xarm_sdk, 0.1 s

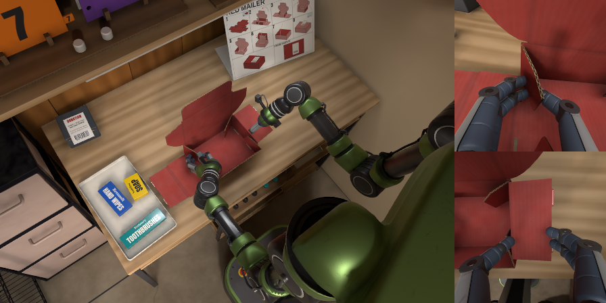R 518 -124 940, 27 0 -96, 9 -100 2, 53, tips 0 -34 145, 12 33 146, -12 39 147. L 579 125 852, 80 -3 -60, -1 -100 4, 0, tips 0 6 144, 12 -13 148, -12 -8 146. Base. Camera 122 432 2094, 30 -31 -90, -59 -80 8
right.set_servo_cartesian([517.9, -123.9, 939.6, 178.7, -15.3, 5.3])
right.set_gripper_position(356)
right.move_thumb(0.0, -34.0, 145.4)
right.move_index(11.5, 33.0, 146.2)
right.move_middle(-11.5, 38.9, 147.2)
left.set_servo_cartesian([578.6, 125.4, 852.1, 175.8, -53.1, 2.9])
left.set_gripper_position(0)
left.move_thumb(0.0, 5.7, 144.2)
left.move_index(11.5, -13.1, 147.9)
left.move_middle(-11.5, -8.3, 146.4)
base.move(0.0, 0.0, 0.0)

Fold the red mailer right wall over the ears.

right.set_servo_cartesian([521.8, -134.0, 943.0, 180.1, -15.6, 5.5])
right.set_gripper_position(206)
right.move_thumb(0.0, -33.9, 145.5)
right.move_index(11.5, 33.1, 146.1)
right.move_middle(-11.5, -5.4, 132.0)
left.set_servo_cartesian([576.8, 119.9, 849.5, 175.8, -53.3, 2.4])
left.move_thumb(0.0, -18.2, 129.1)
left.move_index(11.5, 14.0, 134.8)
left.move_middle(-11.5, 13.7, 135.4)
